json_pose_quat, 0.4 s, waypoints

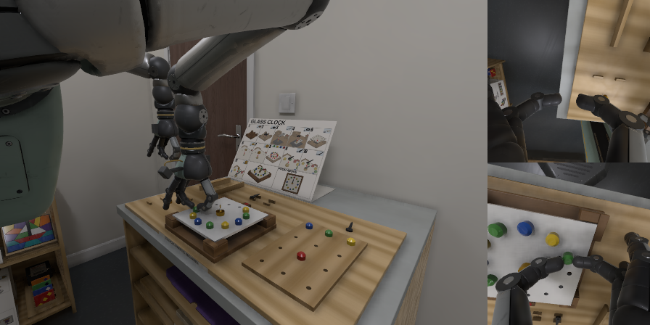R 397 25 56, 0 1 -100, -26 97 0, 11, tips 0 -16 129, 23 82 143, 0 13 131, -23 83 143. L 485 324 126, 0 -1 -100, 7 -100 1, 18, tips 0 19 129, 23 -103 129, 0 -17 130, -23 -102 129. Base. Camera 93 -452 303, 69 69 -22, 71 -71 0
{"right": {"position": [0.397, 0.025, 0.056], "rotation": [0.001, -0.131, 0.991, 0.003], "gripper": 0.011, "thumb": [0.000, -0.016, 0.129], "index": [0.023, 0.082, 0.143], "middle": [0.000, 0.013, 0.131], "ring": [-0.023, 0.083, 0.143]}, "left": {"position": [0.485, 0.324, 0.126], "rotation": [0.003, 0.999, 0.033, -0.002], "gripper": 0.018, "thumb": [0.000, 0.019, 0.129], "index": [0.023, -0.103, 0.129], "middle": [0.000, -0.017, 0.130], "ring": [-0.023, -0.102, 0.129]}, "base": [0.000, 0.000, 0.000]}

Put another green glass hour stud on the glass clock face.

{"right": {"position": [0.398, 0.021, 0.071], "rotation": [0.001, -0.125, 0.992, 0.002], "gripper": 0.016, "thumb": [0.000, -0.019, 0.129], "index": [0.023, 0.086, 0.140], "middle": [0.000, 0.016, 0.131], "ring": [-0.023, 0.087, 0.140]}, "left": {"position": [0.485, 0.325, 0.126], "middle": [0.000, -0.016, 0.130], "ring": [-0.023, -0.103, 0.129]}}
